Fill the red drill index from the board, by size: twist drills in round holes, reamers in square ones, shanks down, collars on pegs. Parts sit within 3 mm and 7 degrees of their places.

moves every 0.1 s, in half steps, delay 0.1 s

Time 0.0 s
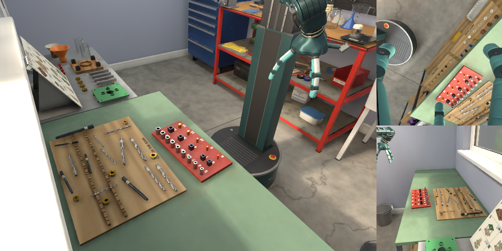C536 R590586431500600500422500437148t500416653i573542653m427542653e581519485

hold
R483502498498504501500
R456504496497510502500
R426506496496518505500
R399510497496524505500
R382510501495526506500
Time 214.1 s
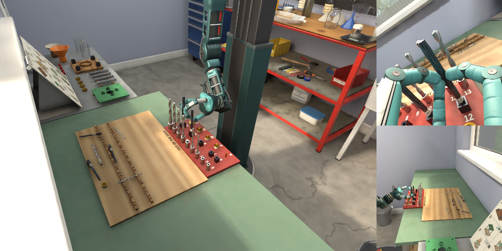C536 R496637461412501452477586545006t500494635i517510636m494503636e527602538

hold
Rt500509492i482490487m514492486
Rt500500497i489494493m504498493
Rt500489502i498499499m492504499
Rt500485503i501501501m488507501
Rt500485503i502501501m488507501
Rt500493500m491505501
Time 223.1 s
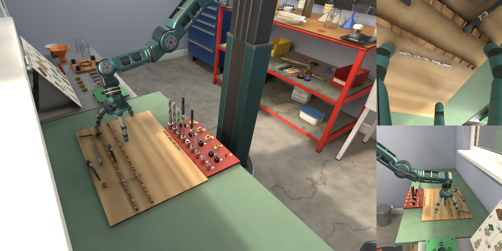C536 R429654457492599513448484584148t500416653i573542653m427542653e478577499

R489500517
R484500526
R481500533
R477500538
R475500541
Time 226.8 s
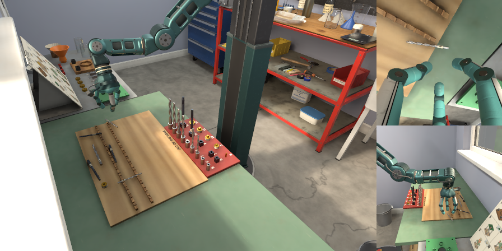C536 R417642477492599513448484584038t500479655i527515657m474515657e473577509

R496504505503520503500t500482491i509505485m491505485
R495508509505540504500t500487486i507504482m493504482
R495510509506560505500t500495486
R494508508502578507500t500505491i497498493m503498493
R496508499495588506500i492496498m508496498
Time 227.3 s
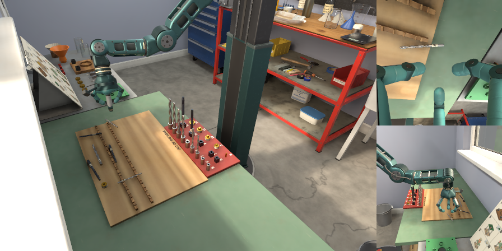C536 R416643478494598519473480594047t500467640i527515638m473515639e476580510

R496508492488590506500t500505499i489494500m511494500
R493508484482586506500t500505500i491495500m506496500
R492506481478576508500t500505500i495497500m505497500
R494508479479556506500t500506500
R495510483482538503500
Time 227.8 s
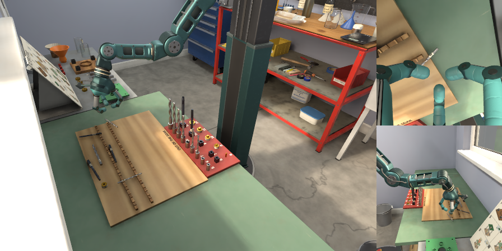C536 R414645476501600508549492587026t500476637i516509637m482510637e483586512

R498508490489520501500t500504500
Rt500500499i499499499m501499499
Rt500502498i495497497m505497497
Rt500502500i499500500m501500500
R500504500t500502500i498499499m502499499
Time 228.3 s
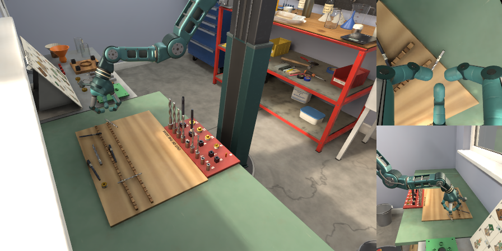C536 R414646473500600500564500577020t500480636i515508636m485509636e485588513

R499522502502498501500t500504499i496498498m504498498
R495542503t500501501i502501501m498501501
R496550502500498500500t500500501
R499546502
R499538502
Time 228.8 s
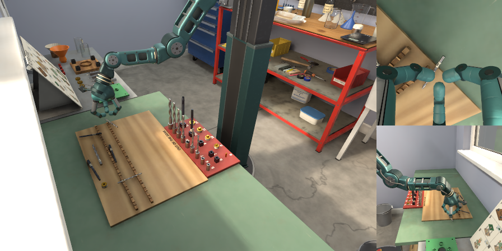C536 R413654474500600500563500578016t500483636i514508636m486508636e484587513

R499530502
R500522500
R500516500
R500508500
hold
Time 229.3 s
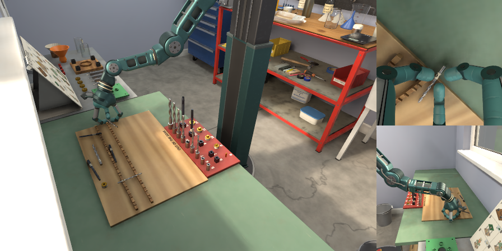C536 R413661474500600500563500578019t500482636i515509636m485509637e482586512

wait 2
Rt500503500i498499500m502499500
Rt500505500i496498500m504498500
Rt500505500
Rt500504500i496498500m504498500
Rt500504500i496498500m504498500
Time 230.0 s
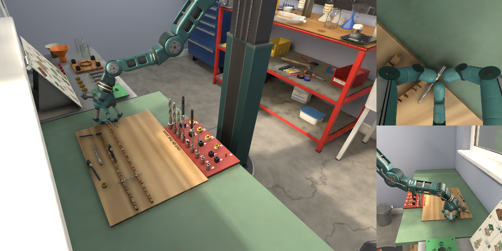C536 R413662474500600500563500578012t500487636i513507636m487507636e482586512

Rt500499500i496498500m504498500
Ri495497500m504498500
Rm505497500
Ri495497500
Rm504497500
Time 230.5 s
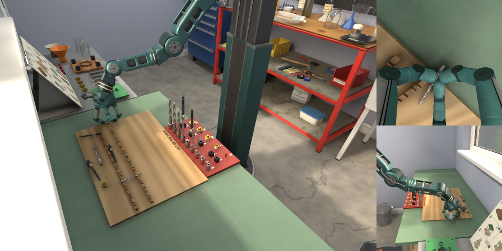C536 R413661474500600500563500578005t500486637i508504637m492505637e482586512

Rt500504498i495497496m504498497
Rm504498496
Rt500505498i495497495m505497496
hold
hold
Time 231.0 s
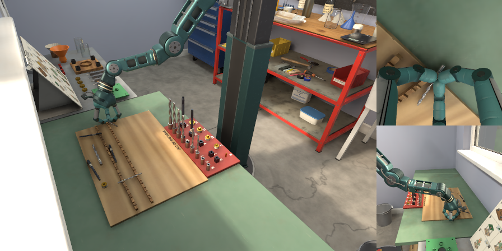C536 R413662474500600500563500578003t500487636i506504637m493504636e482586512

R500494500
R500488500
R500480500m505497496
R501476498t500505497i494496495
R501474498t500506497i493496494m506496495
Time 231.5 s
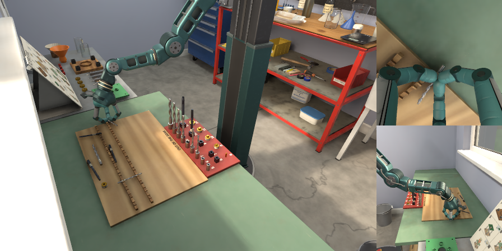C536 R413659474500600500563500578003t500487637i506504637m493504637e483586513

R500476500
R498486499t500507496i492495493m508496494
R500496500
Ri490494492m509495493
Rt500508495i490494491m510494492
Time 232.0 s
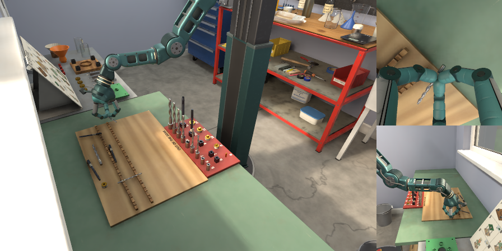C536 R413655474500600500563500578002t500487636i506504637m493504637e484587513

R503500500501496498500
R516502500505480497500t500509494i489494490m511494491
R531504499509462495500
R547504496512442494500t500510494i488493489m512493490
R556504494511424493500t500511493i487492488m512493489
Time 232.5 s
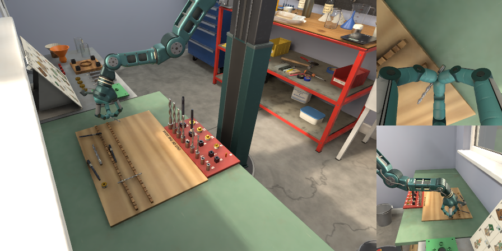C536 R416655474501600504551496586002t500487636i506503637m494504637e484587513

R560502489505414494500i486492487m513493488
R558498485499410494500
R553498479493414497500t500512492i485491486m514492487
R544498477488424496500
R536504480488442496500t500513491i484491484m515491485
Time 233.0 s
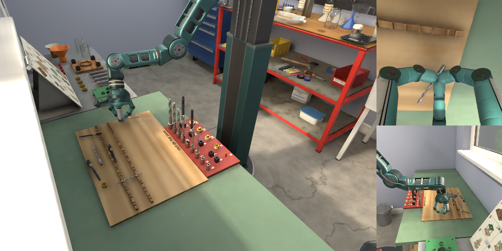C536 R431655471499600508478492597002t500487636i506503637m494504637e487588512

R525508484490460497500
R515506491493480499500t500514490i483490483m516491484
hold
R500500500i482490482m517490483
R497500500501500498500
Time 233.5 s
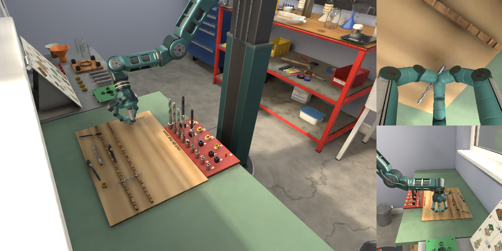C536 R437656467499600500448500585001t500488636i506503637m494504637e487588511

hold
hold
R502512501
R502524501
R502526501
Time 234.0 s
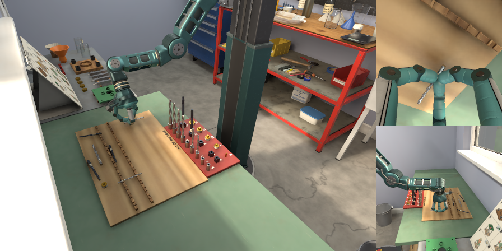C536 R437657467500600500448500585001t500487636i506503637m494503637e486587511

R500518500
R500510500
R498502499499500502500
R500500500
hold
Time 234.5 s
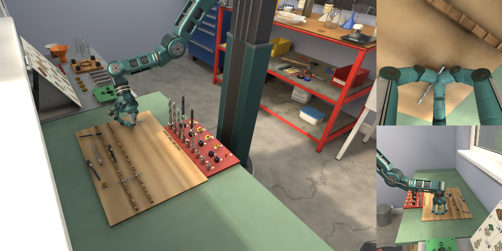C536 R437661467500600500448500585001t500487636i506503637m494503637e485587510

hold
Rt500510493i488493488m511493488
Rt500503498i499500496m501500496
Rt500497500i507504499m493504499
Rt500496501i509505500m492505500
Ri509505500m492505501
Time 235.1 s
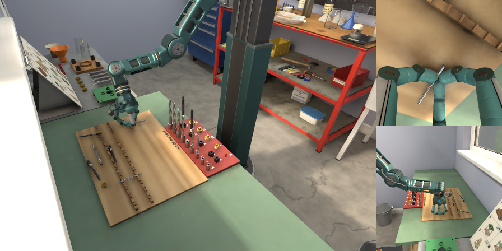C536 R437661467500600500448500585007t500486635i509505636m491505635e485587511

Ri505503501m496503501
Ri501501500
Rm501500500
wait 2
R493472497501494506500t500501500
R484444495500484513500
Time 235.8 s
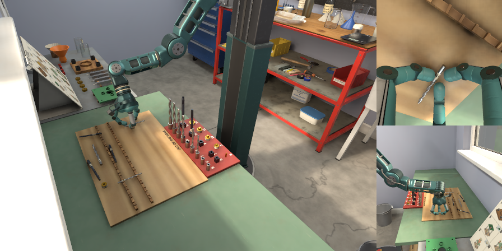C536 R437661467499600500447500585017t500483637i515508636m486508636e485587511

R471432495505460529500
R460434496508434548500
R456444490512416556500
R460460486514408555500
R472472477518404551500
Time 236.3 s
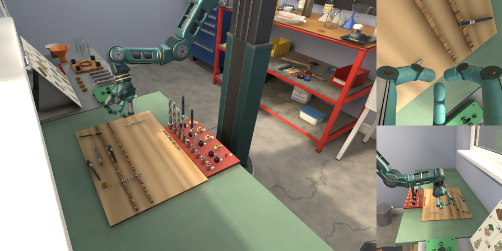C536 R427645465464593495417470547016t500484636i515508636m486508636e489589509

R484478472520400545500
R498486470524398537500
R511494473529396531500
R526500477532396524500
R537506483535396518500
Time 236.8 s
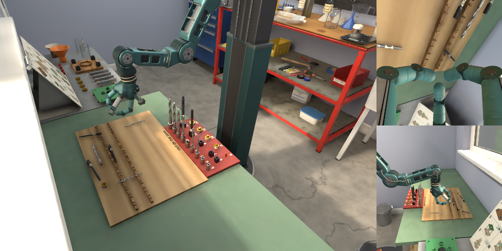C536 R425640458449580469431440459016t500484636i515508636m486508636e495591507

R547512496539398509500
R555514508546398504500
R558514524551400497500
R558514536553404491500
R555512547554414487500
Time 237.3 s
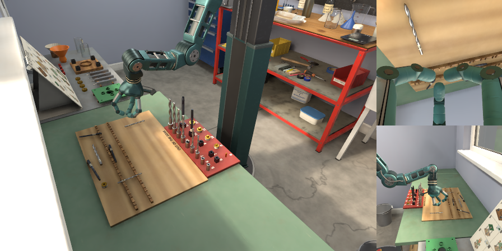C536 R439643460478592468503468405016t500484636i515508636m486508636e500593506

R550510553551426485500
R536510547543444485500
R525510536530462488500
R512506520518480494500
R505502507507492498500
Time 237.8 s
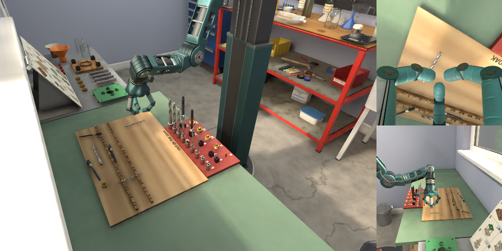C536 R450646472499600499551499414016t500484636i515508636m486508636e504594505

hold
hold
R500524500
R502546501498502499500
R502552501
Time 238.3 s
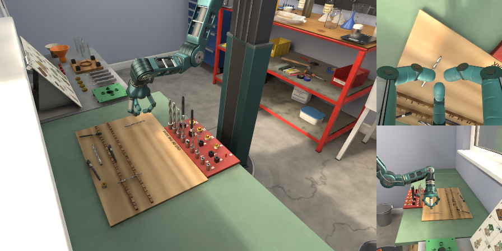C536 R450650472500600500552500415016t500484636i515508636m486508636e504594505

R500546500
R500538500
R500530500
R500522500
R500516500
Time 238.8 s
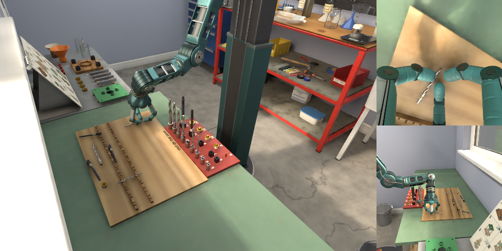C536 R450660472500600500552500414016t500484636i515508636m486508636e504594505

hold
Rt500499500
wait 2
Rt500504501i496498501m504498501
hold
R500502500t500504500i496498500m504498500
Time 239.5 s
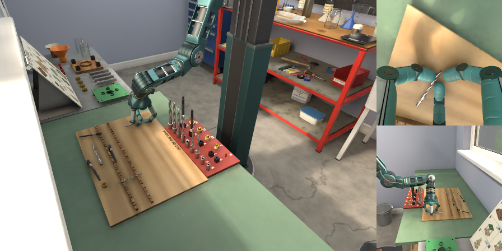C536 R450661472500600500552500414013t500486636i513508636m488507636e504594505

Rt500505500i495497500m505497500
Rt500499500
Rt500499500i496497500m505497500
Ri495497499m505497499
Rt500501499i499499499m501499499
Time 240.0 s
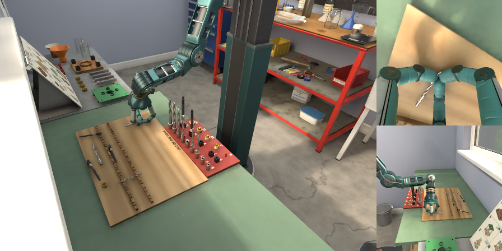C536 R450661472500600500552500414005t500487637i508505637m492504637e504594505

Rt500505497i496498496m504498496
hold
Rm505497497
hold
hold
